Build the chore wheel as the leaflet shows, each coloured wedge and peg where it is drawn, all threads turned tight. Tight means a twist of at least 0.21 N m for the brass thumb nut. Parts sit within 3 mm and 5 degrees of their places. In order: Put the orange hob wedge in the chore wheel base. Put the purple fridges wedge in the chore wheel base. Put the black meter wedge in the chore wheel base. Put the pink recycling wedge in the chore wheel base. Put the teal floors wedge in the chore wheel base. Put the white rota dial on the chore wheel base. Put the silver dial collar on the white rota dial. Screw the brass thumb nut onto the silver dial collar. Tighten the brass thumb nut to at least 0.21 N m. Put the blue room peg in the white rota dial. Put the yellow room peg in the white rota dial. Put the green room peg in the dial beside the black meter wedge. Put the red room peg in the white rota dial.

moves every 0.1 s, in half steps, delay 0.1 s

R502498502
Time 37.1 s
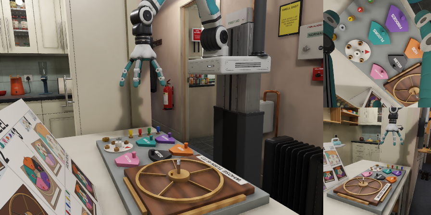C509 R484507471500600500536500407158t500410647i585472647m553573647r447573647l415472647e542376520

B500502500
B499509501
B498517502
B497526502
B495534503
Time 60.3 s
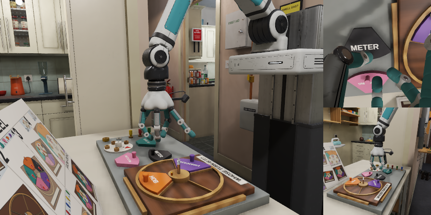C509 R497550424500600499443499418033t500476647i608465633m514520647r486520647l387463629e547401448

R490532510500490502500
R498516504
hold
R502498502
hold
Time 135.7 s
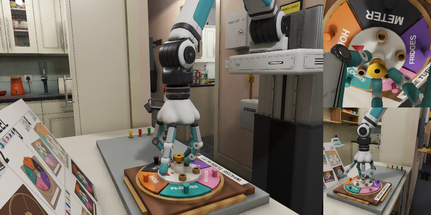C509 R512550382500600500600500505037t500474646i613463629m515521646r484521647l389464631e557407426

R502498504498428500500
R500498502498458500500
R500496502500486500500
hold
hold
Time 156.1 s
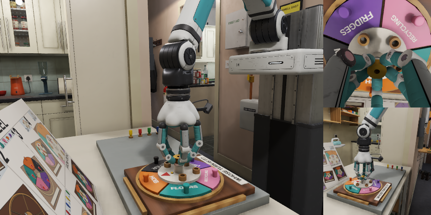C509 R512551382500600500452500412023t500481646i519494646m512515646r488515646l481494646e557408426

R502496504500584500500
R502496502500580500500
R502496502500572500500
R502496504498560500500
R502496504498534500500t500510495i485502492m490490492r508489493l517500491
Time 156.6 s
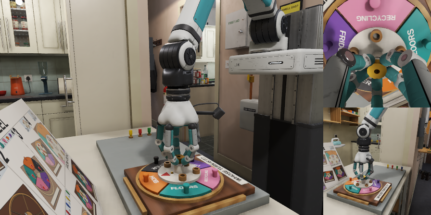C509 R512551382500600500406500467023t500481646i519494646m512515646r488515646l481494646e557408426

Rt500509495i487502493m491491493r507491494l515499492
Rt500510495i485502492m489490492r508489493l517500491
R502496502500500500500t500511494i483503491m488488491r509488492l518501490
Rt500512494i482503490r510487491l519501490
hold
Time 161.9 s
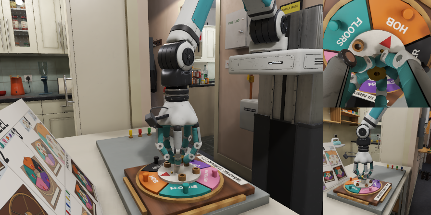C509 R511552382500600499506501600021t500484644i512490644m515510645r495520646l480496646e556408426

Rt501515491i485515488m474484481r506466479l527506483
Rt500505498i495504497m493495496r503491496l509503496
Rt500500499i500499500m501500500r501500500l500501500
Rt500500499m500501500r500501500l500501500
Rt500500499i500500499r498500500l499500500
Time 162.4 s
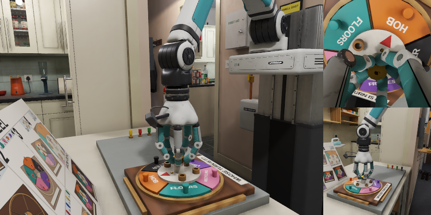C509 R511551382500600499506501600025t500482645i514489645m518511646r496522646l479495646e556408426

Rt500500499i500501499m498501499r498500500
Rt500498500i502501499m499503499r497502500l497500500
Rt500492501i510500500m501509500r492504500l493497500
R504498504t500488501i514500500m503512500r490503500l493496500
Rt500490501i514502501m500512500r492501500l495496500
Rt500496501i507502502m499506501r495500501
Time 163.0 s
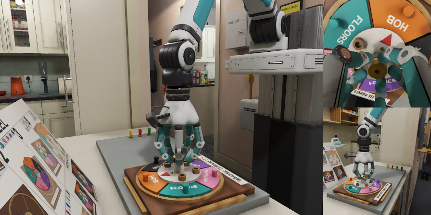C509 R512551382500600500507500600037t500474646i522489645m519518646r488525646l474493646e557408426

hold
hold
Rr499499500
Ri499500500
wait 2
R500496504500478500500
R500496504500452500500
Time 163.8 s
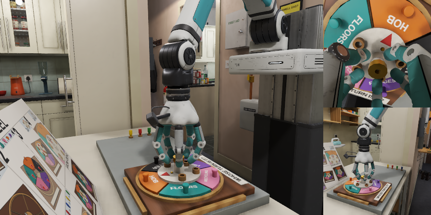C509 R512551382500600500506500600044t500470646i528491647m518524646r482524647l472491646e557408426

R500496504500428500500
R500498502500410500500
R502498502500412500500
R502498502500426500500
R500498502500458500500
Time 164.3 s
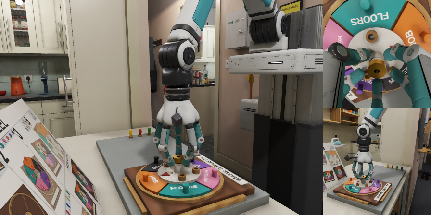C509 R512551382500600500442500582044t500470646i528490647m518524646r482524647l472491646e557408426

R500498502498486500500
hold
hold
Rt500502500i498501500m499499500r501498500l502500500
Rt500505500i495502500m497496500r503495500l505501500
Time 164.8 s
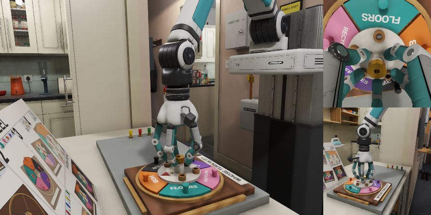C509 R512551382500600500428501569044t500470646i528490647m518524646r482524647l472491646e556408426

Rt500508500i492503500m495494500r505493500l508502500
Rt500510500i490503500m493491500r507491500l510503500
Rt500505500i495502500m497496500r504495500l505502500
Rt500505500i494502500m497496500l505502500
Rt500503498i496502498m498497498r504495497l504501498
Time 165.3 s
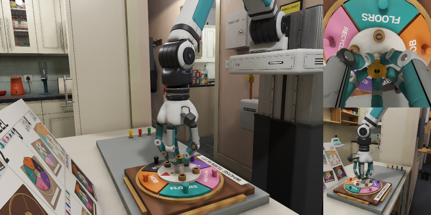C509 R512551382500600500428501569026t500479647i520494648m512517647r487518648l480494647e556408426

Rt500508496i489504494m494491494r508489493l511503494
Rt500512493i483506489m490486490r512483489l517505490
Rt500511494i485505491m491488492r511485490l515505491
Rt500509495i488504493m493491494r509488492l512504493
Rt500508496l512504494
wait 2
R502496504500504500500t500513493i482507489m490486490r512482488l518506489
R502496504500510500500t500517490i477508485m486481486r516477483l524507485
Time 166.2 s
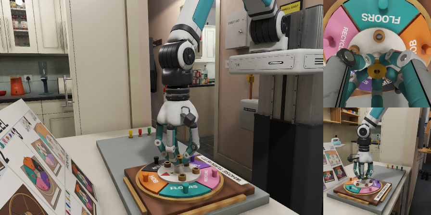C509 R512551382500600500428500570024t500480646i518494646m511516646r488517647l481494646e556408426

R502496502500522500500t500518490i476509484
R502496502500534500500l524507485
R500496502500540500500t500519489i474511482m483480484r516476481l525506483
R500496502500538502500t500520488i472514479m480479481r516473479l528505481
R500494502500524502500t500522486i470516476m477478478r516470476l532503478
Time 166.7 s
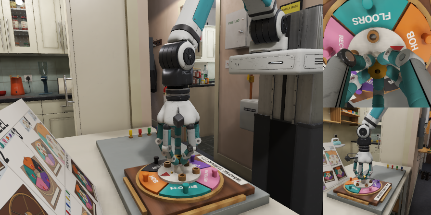C509 R512551382500600500449500586022t500482646i517490646m514513645r491517646l482498646e556408426

R500494502500510500500t500523485i470518475m475478477r516468475l533501477
Ri471519475m474479477r515468475l533499477
Ri471520476m474480478r514468476l533498478
Rt500521486i473521477m474481479r513470477l531497479
Rt500519488i476521480m475484482r511471480l529495482
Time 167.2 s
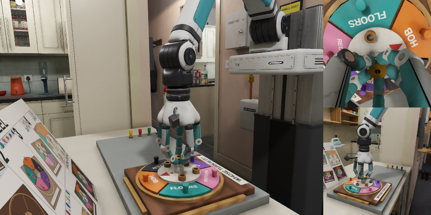C509 R512551382500600500455500589022t500482645i517490646m515513645r491517646l482498645e557408426

Rt500518489i477521481m476485483r510473481l528494483
Rt500517490i478521482m477486484r511474482l527494484
Ri479521483m478487485r512476483l527494484
Rt500516491i480520484m479487486r512477484l527494485
Rl526494485
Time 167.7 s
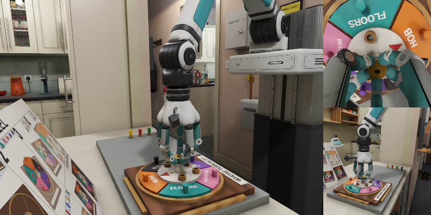C509 R512551382500600500455500589022t500482646i517492646m513514646r488515646l481496646e557408426

hold
Ri480520484m479488487r512478485l526493485
Ri481520484
Rt500515491r513479485l526492485
hold
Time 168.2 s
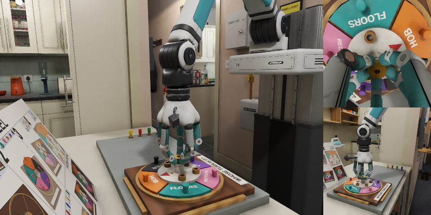C509 R512551382500600500455500589022t500482646i518493646m512515646r487515647l481495646e557408426

R502492504
hold
hold
Rt500511494i487513492m487491492r507487492l514492493
Rt500493503i508497503m497505501r499501501l493492504
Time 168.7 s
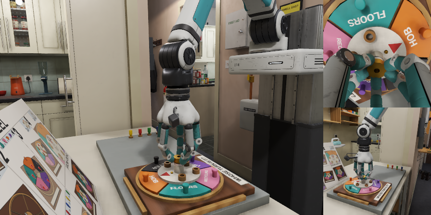C509 R512551382500600500455500589022t500480646i519504644m511515646r488514646l482493646e557408426

R502494502t500462507i550481508m516528507r482526507l449480506
Rt500439503i578469497m532545505r469545505l415477491
Rt500441498i577465486m536543502r468547501l415480479
Rt500467495m526529497r477533496l451489480
Rt500484496i523487486m517521494r485521494l479495485
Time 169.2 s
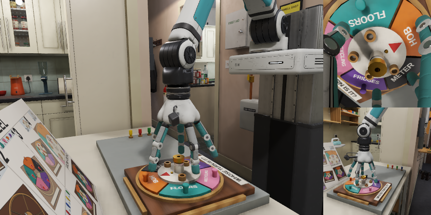C509 R512551382500600500456500590130t500420650i593473644m540557652r459556652l401467641e557407426

Rt500493497i512494491r491513495l491498492
Rt500494498i509496492
R500496502t500501499m502502498r499503498
R500488502t500506500i503499497m498497499r502498499
R502478506t500510500m496494500r505494500
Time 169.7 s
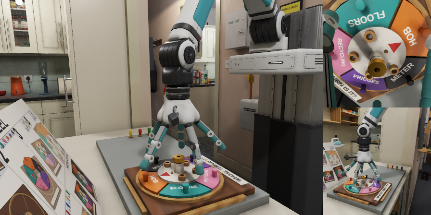C509 R512550382500600500456500590158t500411647i609464632m552572647r448572647l388464629e557407426

R500472520500502500500t500511500m494492500r506492500
R496474540500506500500t500510500m494491500r506491500
R492482566498512500500t500508500m494491500r506491500
R490490588500516500500t500505500m494492500r506491500
R490494600500518500500t500505500m494492500r507491500
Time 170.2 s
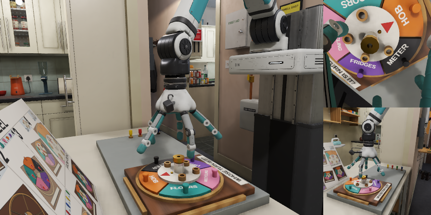C509 R510545393500600499462500592132t500426647i611464631m543560647r457559647l387464629e557401432

R490496602500518500500t500505500m494492500r507491500
R490496602500518500500t500507500m494491500r507491500
R488496602502518500500t500508500m494491500r507491500
R488498604502518500500t500508500m494491500r507491500
R490498604500518500500t500508500m493491500r507490500
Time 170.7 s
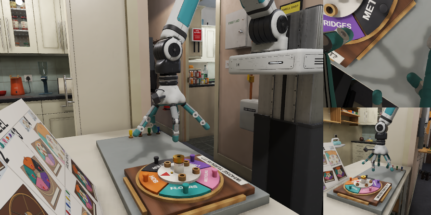C509 R507544421500600500479500598104t500436647i611464631m535547647r467546647l387464629e554395446

R490498604500518500500t500508500m493491500r507490500
R488498604502516500500t500508500m493490500r507490500
R488498602502518500500t500508500m493490500r507490500
R490500602502518500500t500509500m493490500r507490500
R490500604500518500500t500510500m493490500r507490500
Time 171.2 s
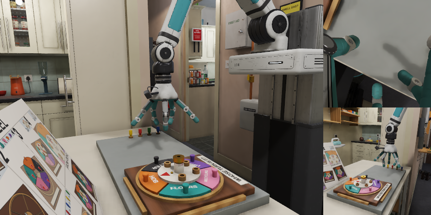C509 R503544449500600499496501600073t500448647i611464631m525534647r477532647l387464629e550392461

R490502604500518500500t500511500m493490500r507490500
R488504602502518500500t500512499m493490499r504495499
R488506602502518500500t500512499m496495499r504495499
R490510602502518500500t500512500m496496500r503496500
R490514600502518500500t500511500m498498500r502497500
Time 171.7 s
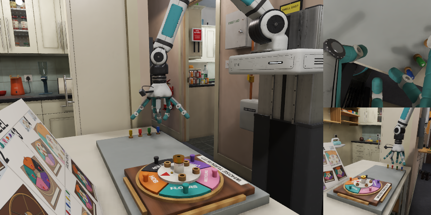C509 R499546477500600499513501599043t500465646i611464631m516522647r484522646l387464629e547393477

R490516590502516502500t500502499m498497499r501498499
R492520580502514502500t500510495i499500500m493490495r507491495l504501503
R494524564500510500500t500502500i502500498m500499500r500499500l500499500
R496526548500508500500r499501501l499499499
R498526528t500499502
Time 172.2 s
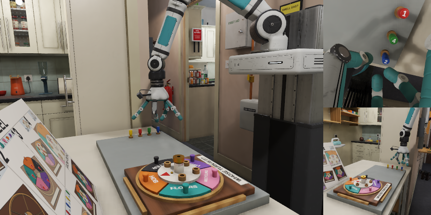C509 R497552499500600499526501597027t500476645i609465633m512516645r488516645l388464630e543398490

R502522512502502500500t500503499i503499497m498498499r502498499l501501501
R502512504t500512494i499500500m493491494r507491495l506502505
Rt500501501i503499497m501501500r499501501l499500500
Ri502499498m503504502
Ri506498495
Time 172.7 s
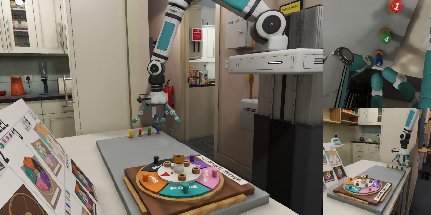C509 R496556502500600500528500596022t500480644i608465634m511515644r489515645l389464631e541402493

Ri503499498r498503501
Ri504499496
Ri502499498
R502500498
Ri503499497
Ri501500498
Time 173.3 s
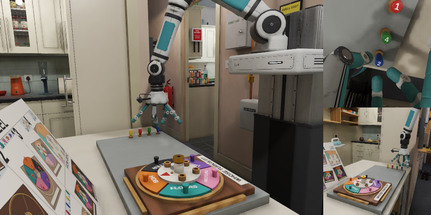C509 R496556502500600500528500596032t500476647i611464631m514519647r486519647l387463629e541402493

hold
Ri502499498
R500504502t500503500i503499497m498498500r502498500
R500516506t500506500m497496500r503496500
R500524508
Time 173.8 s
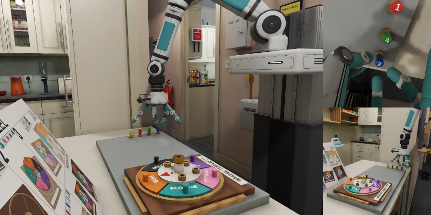C509 R496557502500600500528500596031t500477647i611464631m514519647r486519647l387463629e540403493

R502528504t500506500m497495500r503496500
R500522500t500506500m497495500r503496500
R502512500t500506500m497496500r503496500
Rt500506500m496495500r503495500
Rt500506500m496495500r503495500
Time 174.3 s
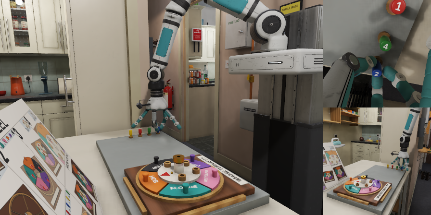C509 R496563503500600500528500596015t500486647i610464631m510513647r490513647l387463629e537407494

Rt500502499m498498499r501498499
Rt500507495i501500499m496495496r504495496l503501503
Rt500512492i498501502m494492493r507491493l506502505
Rt500514491i495502504m492490492r508490492
Ri493502505l506502505
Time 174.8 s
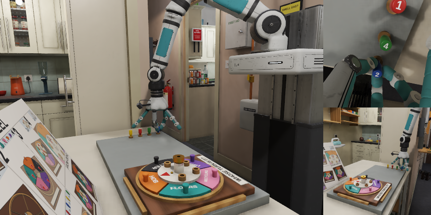C509 R496563503500600500528500596011t500488647i609465633m508511647r491512647l389464631e537407494

Ri494502505m493491493r507491493l506502505
Ri494502504l506502505
R502492500i494502504l506502504
R502474500l506502504
R504456488i494502503m493491494l506502504
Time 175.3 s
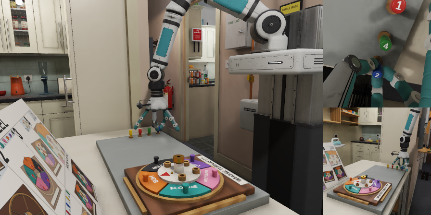C509 R496562503500600500528500596010t500489646i600468640m508511646r492512646l398467638e537407494

R510444458i494502503l507502504
R518444424i494502503l507502504
R524454394i494502503
R529468376l504501502
R529480370
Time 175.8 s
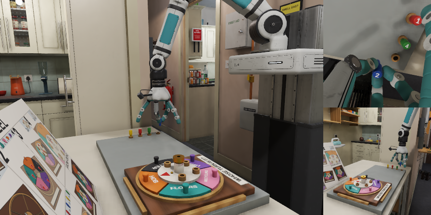C509 R499549487500600500528500596010t500489646i592470644m508511646r492512646l407470644e545396484

R529486370
R529490370t500512493l502501501
R531494370
R529496368
R529498368
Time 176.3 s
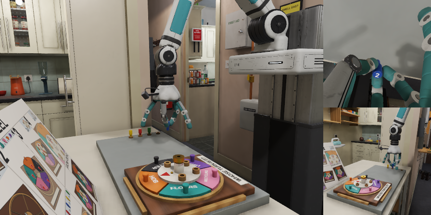C509 R507546451500600501528499596010t500489646i589471645m508511646r492512646l410471645e551392462

R529500370
R529500370
R529502368
R529502370
R527504372
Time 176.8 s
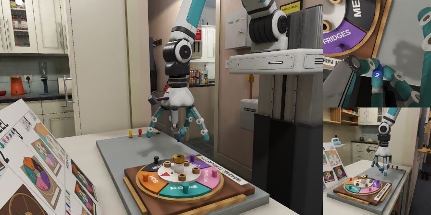C509 R515546414500600501528499596010t500489646i589471645m508511646r492512646l411471645e557394442

R525506380
R522508398
R518508420
R512510448
R508510470
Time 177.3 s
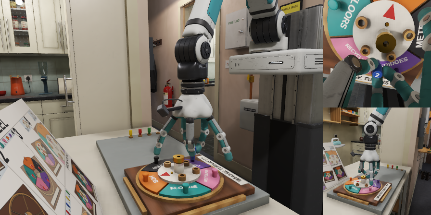C509 R522548384500600501528499596010t500489646i589471645m508511646r492512646l411471645e562402427

hold
R500500500
hold
hold
hold
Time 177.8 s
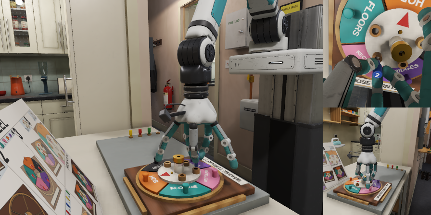C509 R522550380500600500528500596010t500489646i589471645m508511646r492512646l411471645e562404424

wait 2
R500496504
hold
R502498504
hold
Rm492491494
R500500502
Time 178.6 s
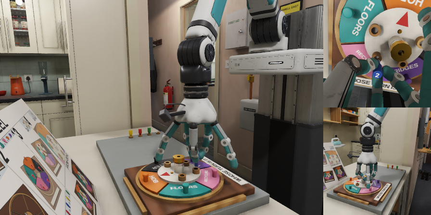C509 R523550380500600500528500596010t500489646i589471645m508511646r492512646l411471645e562404424

R500504500
R500508500
R502510502
R502512504
R502510504
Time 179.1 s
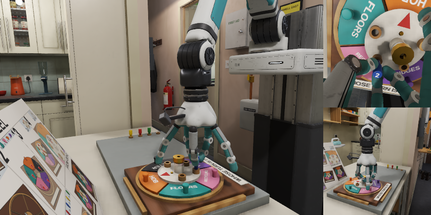C509 R522552380500600500528500596010t500489646i589471645m508511647r492512646l411471645e561405424

R502508502
R502506502
hold
hold
Rt500510494m493492494r506492495
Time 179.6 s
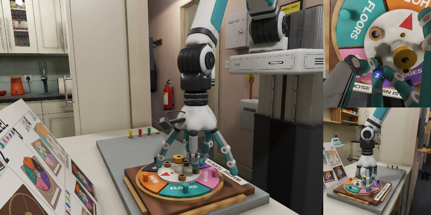C509 R523554380500600500528500596010t500489646i589471645m508511646r492512646l411471645e561407423

Rt500504498m497497498r503497498
Rt500499500m500501500r500501500
hold
R500498504m501501500r499501500
Rt500500499
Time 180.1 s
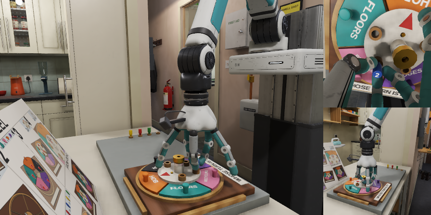C509 R523554380500600500528500596014t500487647i589471645m509512647r491513647l411471645e561407423

Rt500498500m501502500r498502500
Rt500492500i506498497m503504500r497505500l494498497
Rt500490500i513496492m504506500r496506500l487496492
Rt500493500i513496492m503504500r497504500l485495491
Rt500499500i513496492m500501500r500500501l486495490
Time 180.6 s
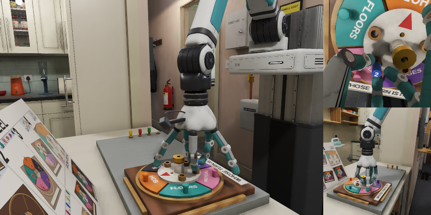C509 R522554380500600500528500596026t500479647i597469641m512517647r488518646l403469641e561407423

R502484502t500498500i510496493m501502500r499501500l489496491
R500466502i509497493m501502500r499501500l491497493
R488454526500492500500i506498494m502502500
R472452560500480500500
R456460590500470500500l499500499
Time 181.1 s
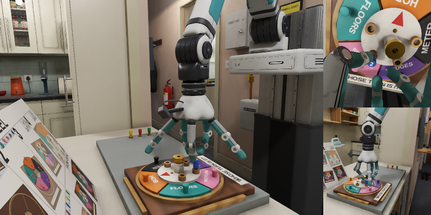C509 R520547383500600500523500597031t500476646i611464631m514519647r486519647l388463630e562403426

R443472612500462500500i502499499
R439482622500456500500
R437488624500456500500
R439494622500456500500
R437496622502456502500
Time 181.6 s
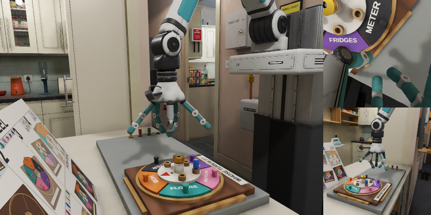C509 R504541414501600499485501599032t500476646i613463629m514519647r486519647l387463629e555395443

R437496624502456502500
R437498624500456500500
R439500624500456500500
R439502622502454502500
R437506622502454502500
